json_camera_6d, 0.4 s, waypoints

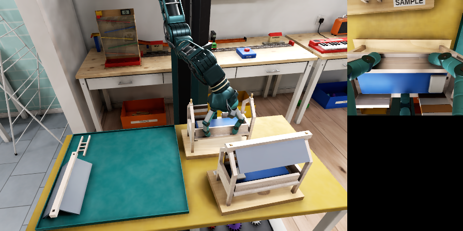R 164 40 766, 2 80 59, -92 -22 34, 94, tips 0 -55 152, 46 27 152, -49 28 154. Base. Camera 619, -4 -79 -61
{"arm": {"position": [0.164, 0.040, 0.766], "rotation": [-0.402, 0.552, -0.731, -0.915, -0.222, 0.336], "gripper": 0.094, "thumb": [0.000, -0.055, 0.152], "index": [0.046, 0.027, 0.152], "middle": [-0.049, 0.028, 0.154]}, "base": [0.000, 0.000, 0.000]}

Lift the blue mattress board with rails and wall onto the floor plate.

{"arm": {"position": [0.164, 0.045, 0.770], "rotation": [-0.402, 0.553, -0.730, -0.915, -0.222, 0.336], "gripper": 0.079, "thumb": [0.000, -0.051, 0.152], "index": [0.038, 0.022, 0.152], "middle": [-0.033, 0.019, 0.153]}, "base": [0.000, 0.000, 0.000]}
